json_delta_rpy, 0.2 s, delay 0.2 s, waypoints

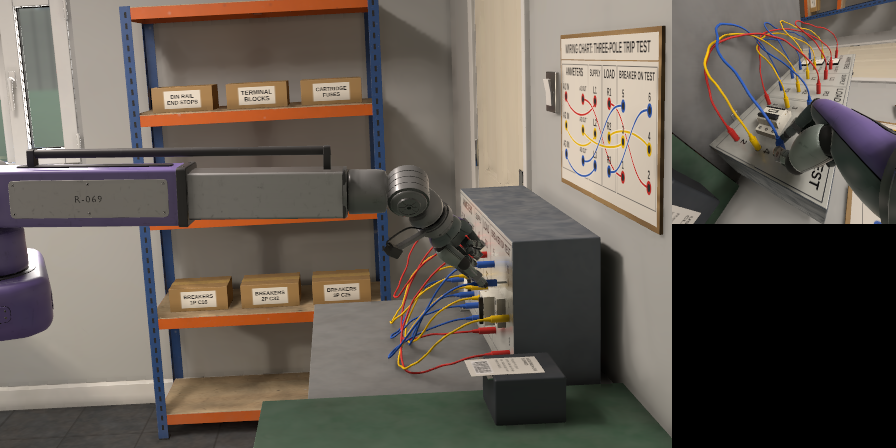R 855 -234 996, 57 -36 -73, 36 92 -17, 0, tips 15 40 121, 16 63 122, 7 32 70, -8 28 64, -17 31 56. Base. Camera 111 -1605 1391, 33 93 -18, 94 -34 -5

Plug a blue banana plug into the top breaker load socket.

{"arm": {"position": {"x": 6.7, "y": -1.7, "z": -0.1}, "rotation": {"roll": -0.4, "pitch": -0.1, "yaw": -0.2}, "thumb": {"thumb_x": 1.8, "thumb_y": 12.9, "thumb_z": -5.6}, "index": {"index_x": 1.9, "index_y": -14.0, "index_z": -3.8}, "middle": {"middle_x": -0.1, "middle_y": -0.1, "middle_z": -0.3}, "ring": {"ring_x": -0.3, "ring_y": 0.2, "ring_z": -1.2}, "little": {"little_x": 0.6, "little_y": 0.0, "little_z": 0.5}}, "base": {"forward": -0.2, "left": -0.5, "turn_left": 0.0}}
